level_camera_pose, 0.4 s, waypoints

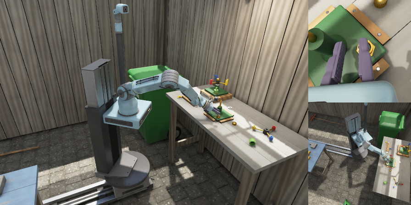R 465 772 1273, 86 49 -16, -17 -1 -98, 23. Base. Camera 832, 0 48 88, 100 0 0
R616693568586549484483499402023 B500500500

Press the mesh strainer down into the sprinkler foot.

R616690567584552484482499402023
